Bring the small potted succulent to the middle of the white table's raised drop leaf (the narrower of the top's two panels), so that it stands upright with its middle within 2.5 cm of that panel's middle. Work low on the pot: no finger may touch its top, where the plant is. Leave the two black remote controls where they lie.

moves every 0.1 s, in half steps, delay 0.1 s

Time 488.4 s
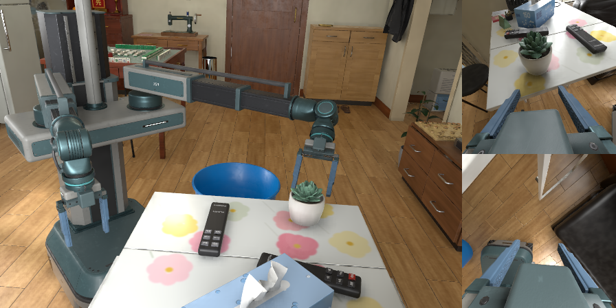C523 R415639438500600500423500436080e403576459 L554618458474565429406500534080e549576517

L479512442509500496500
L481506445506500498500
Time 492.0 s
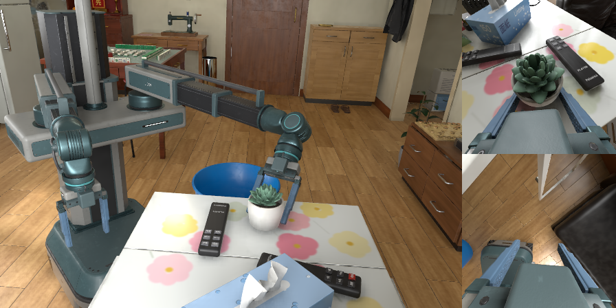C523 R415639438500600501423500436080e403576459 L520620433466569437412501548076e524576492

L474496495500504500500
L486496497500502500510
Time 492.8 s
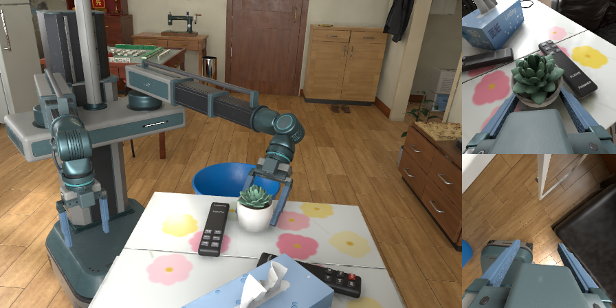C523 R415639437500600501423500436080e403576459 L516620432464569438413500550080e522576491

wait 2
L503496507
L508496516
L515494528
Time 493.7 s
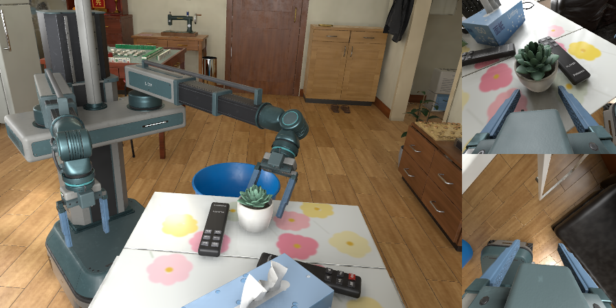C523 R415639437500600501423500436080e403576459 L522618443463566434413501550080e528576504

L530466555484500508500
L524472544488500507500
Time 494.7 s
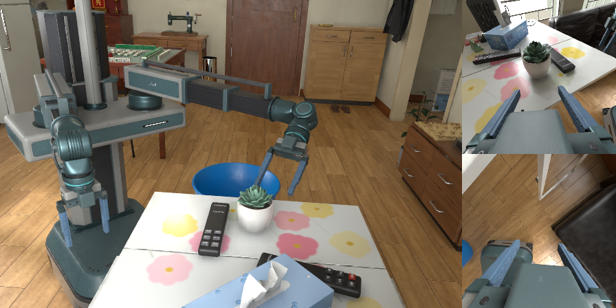C523 R415639437500600501423500436080e403576459 L528612454459556428414500550080e535576515

hold
hold
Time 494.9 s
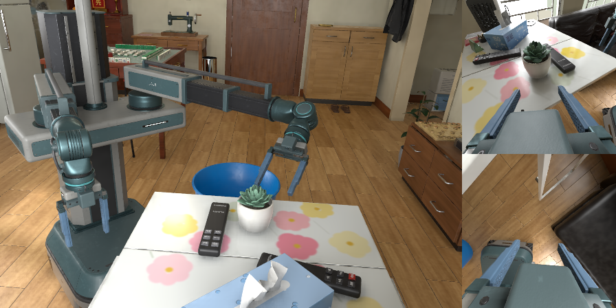C523 R415639438500600501423500436080e403576459 L528612454458556428414500550080e535576515

hold
hold
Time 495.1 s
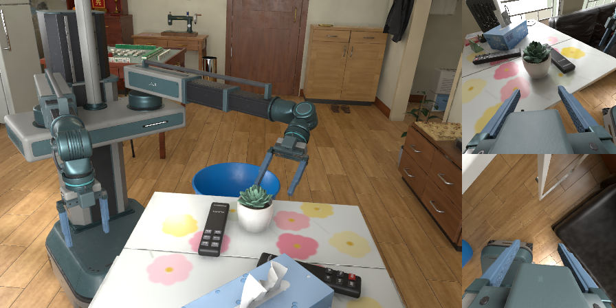C523 R415639438500600501423500436080e403576459 L528612454458556428414500550080e535576515

done
